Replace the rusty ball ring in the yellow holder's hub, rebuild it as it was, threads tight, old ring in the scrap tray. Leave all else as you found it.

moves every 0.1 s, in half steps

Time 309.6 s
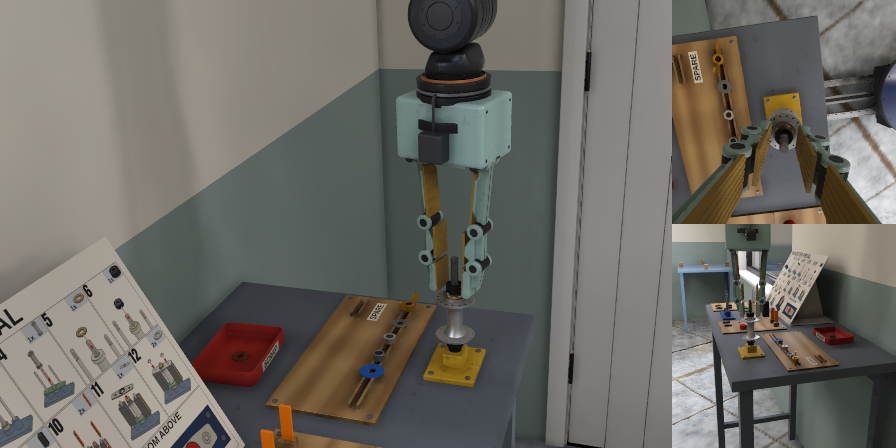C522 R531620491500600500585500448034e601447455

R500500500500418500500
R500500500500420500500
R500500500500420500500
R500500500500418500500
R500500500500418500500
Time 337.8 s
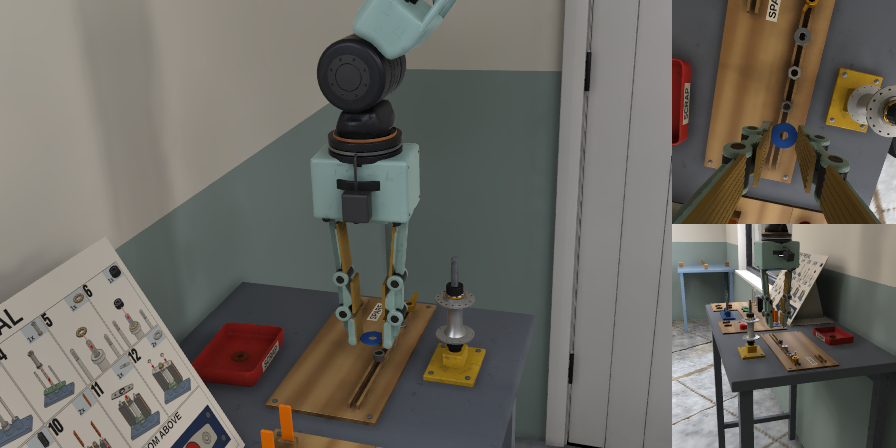C522 R504631486499600500597501475032e580465454

R524394505500464498500
R538398509500462496500
R552402510498462498500
R569416513498460498500
R583432517498460496500
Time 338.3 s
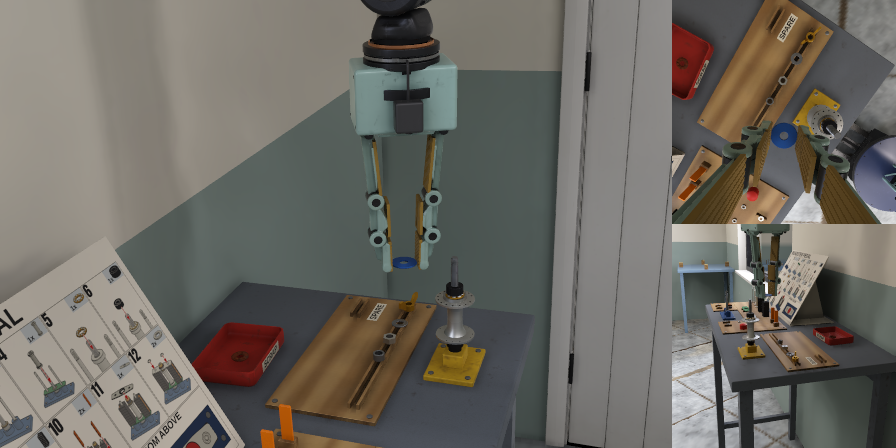C522 R517606488498600500599502511032e598447450

R585462519500462496500
R579490517500462496500
R554512512500466496500
R528520507500472496500
R510516502500484496500
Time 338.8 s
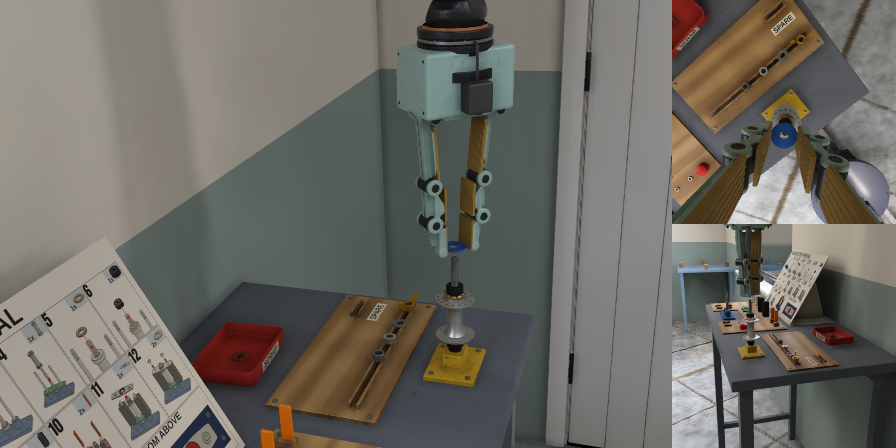C522 R531606491499600499592501540032e608440451

hold
hold
hold
R500506500
R500510500
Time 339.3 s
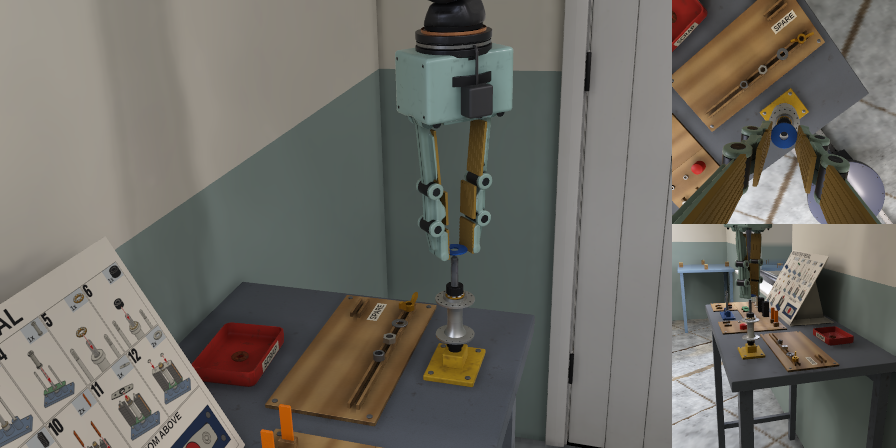C522 R531606491500600500591500540032e607441452

R500514500
R500516500
R500520500
R500526500
R500536500
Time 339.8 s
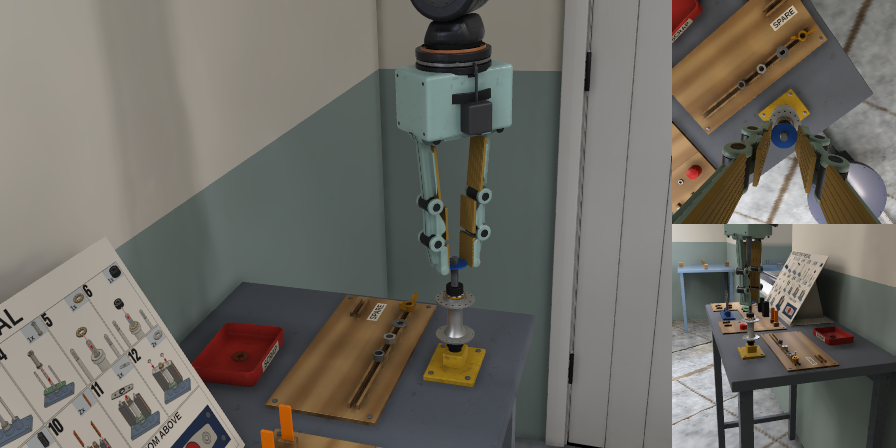C522 R531612491500600500592500540032e605443453

R500546500
R500538500
R500522500
hold
hold
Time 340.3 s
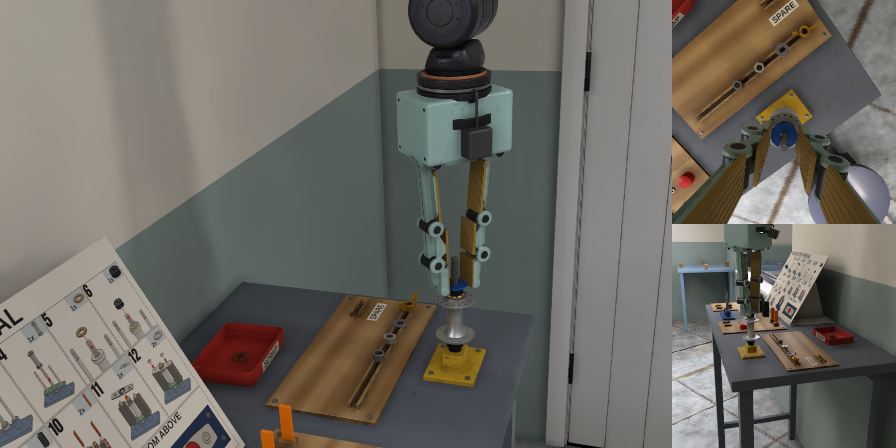C522 R531619491500600500592500540032e601446455

R500502500
hold
R500502500500500500513
hold
hold
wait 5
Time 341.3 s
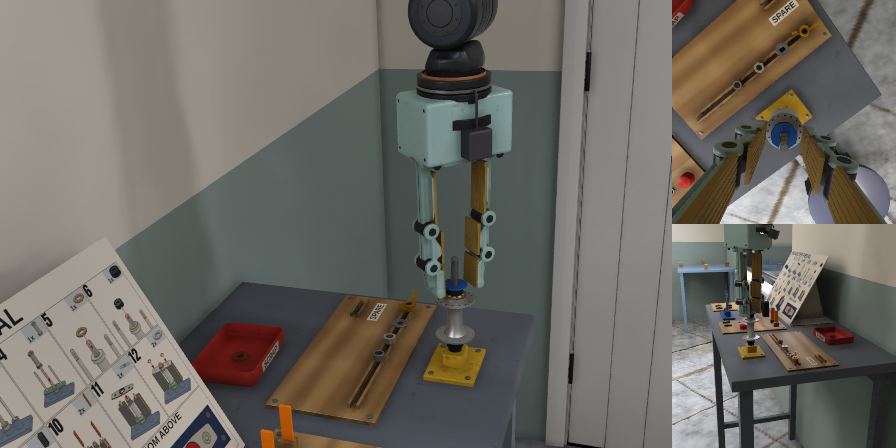C522 R531619491500600500592500540046e601446455

R500484500
R500468500500498500482
R500442500500488500500
R496430500500478500500
R470438501500468500500
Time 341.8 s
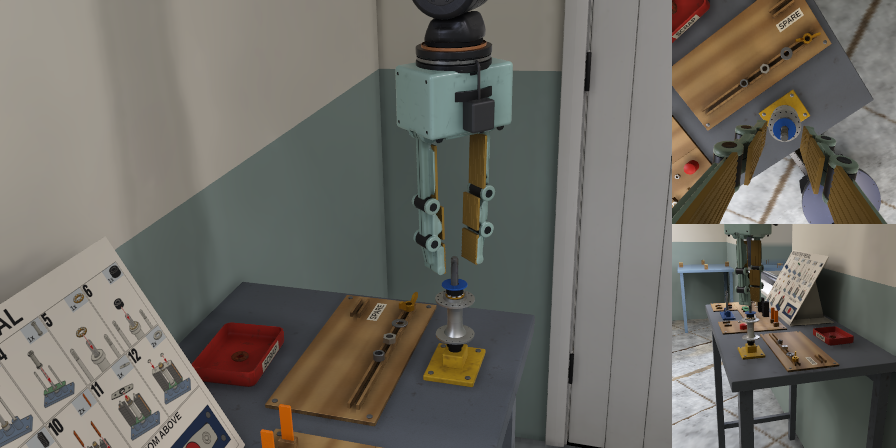C522 R531610491500600500589500546046e606441452

R440464504500464498500
R420510507500462498500
R416546509500462500500
R424574507500460502500
R438588504500460504500
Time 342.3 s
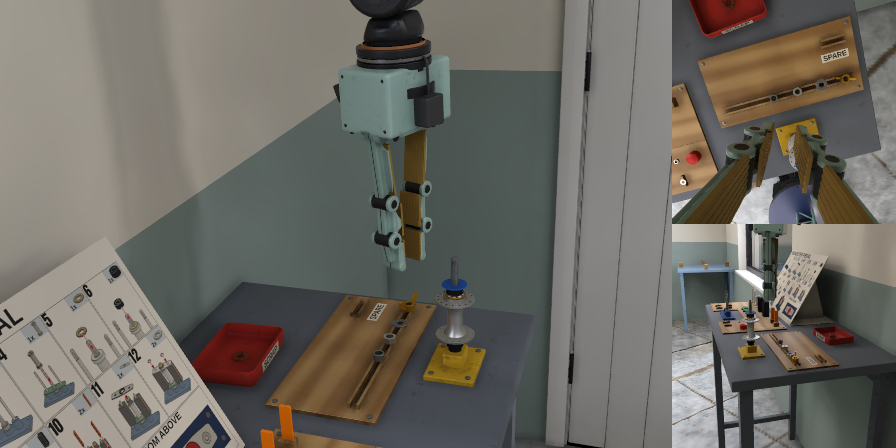C522 R515609493502600499569499572028e594452454

R456600504502460504500
R470602503502462506500
R482596501500462504500
R490580502500462504500
R494558502500466504500
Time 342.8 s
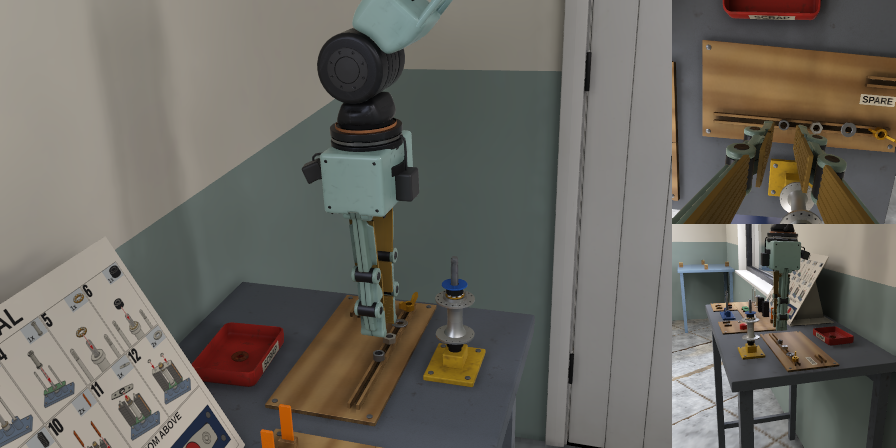C522 R506634493502600499539500592028e580468459

R500536500502472504500
R502516500502484504500
R500506498500494502500
R500500500
hold
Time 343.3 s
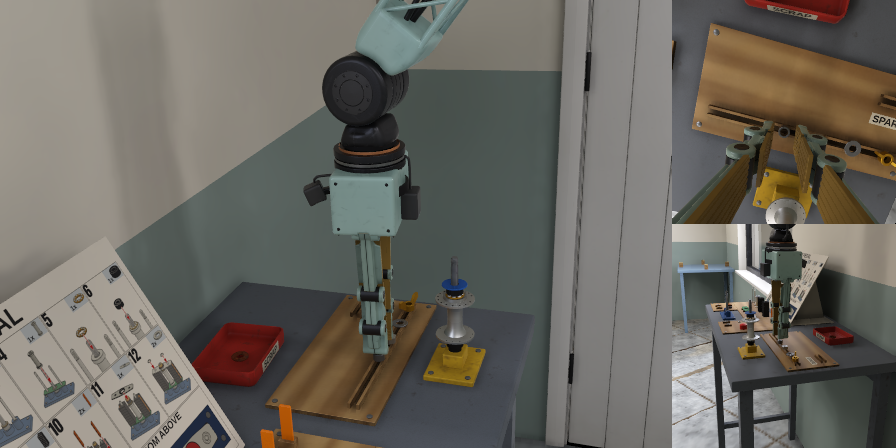C522 R505640493500600500523500597028e578470460

R500502500
R500514500
R500526500
R500526500
R500516500
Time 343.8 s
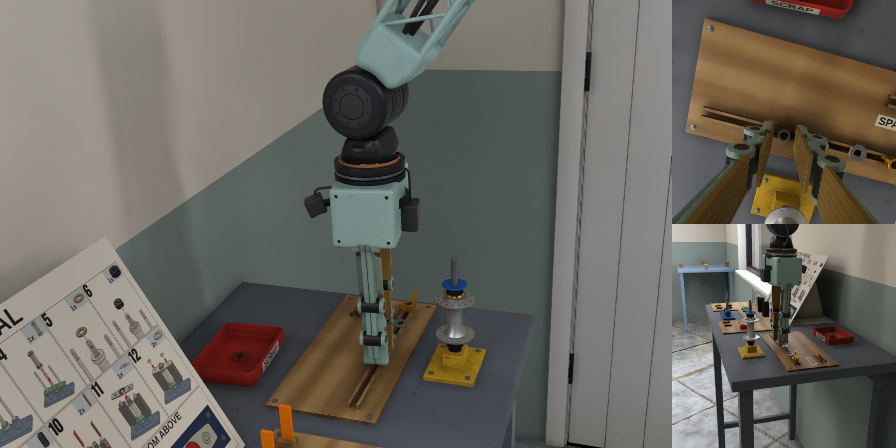C522 R505645493500600500523500597028e577472460

R500508500
hold
hold
R500498500500500500482
hold
hold
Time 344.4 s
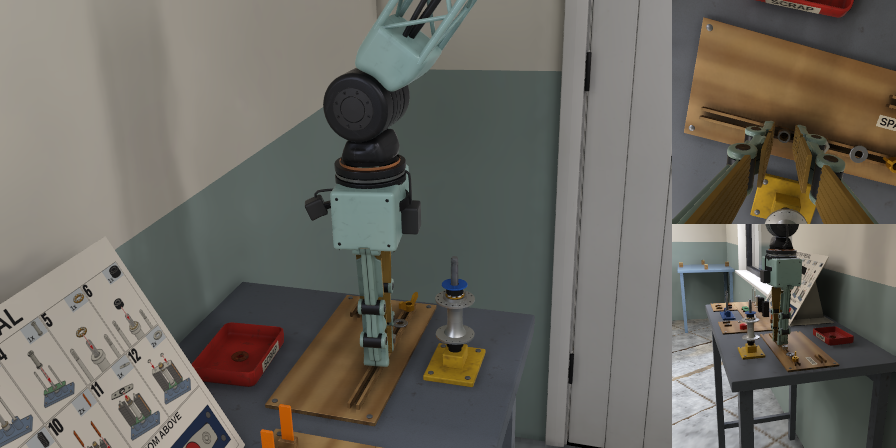C522 R505645493500600500523500597026e576473461

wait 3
R500502500500500500494
hold
hold
R500486500
R500468500500498500500
R502436500500488500500
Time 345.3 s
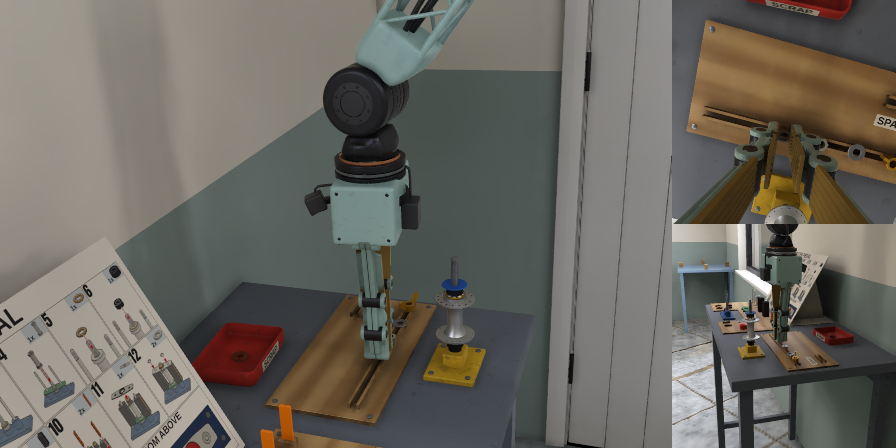C522 R505642493500600500523500597015e578471460

R506414500500478500500
R514398499500470498500
R522396499500464498500
R532400497500462498500
R546404496498460498500
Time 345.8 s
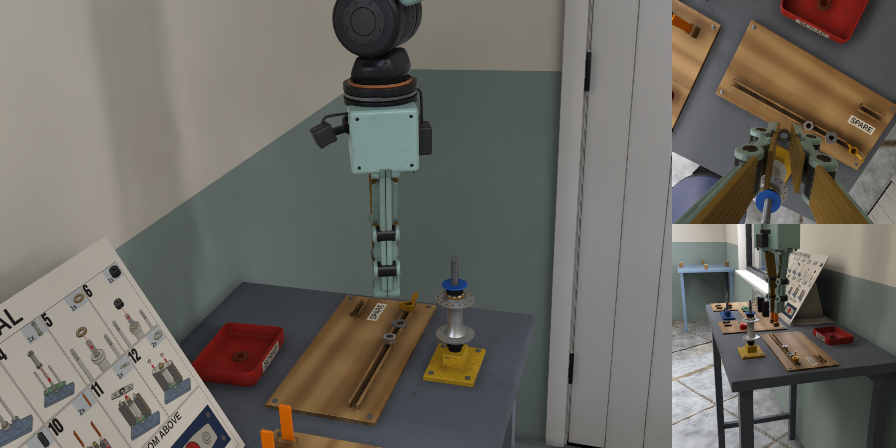C522 R510617493499600501495499600015e591455455

R562416496498460498500
R576432495498462496500
R580460493500462496500
R572488493500462496500
R550512496500466496500
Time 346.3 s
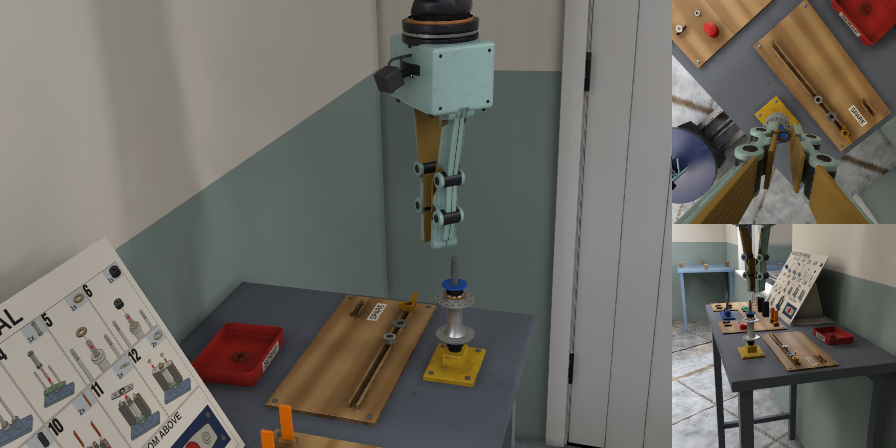C522 R528603491498600501460499592015e608440451

R526520499500472496500
R508516500500484496500
hold
hold
R500506498
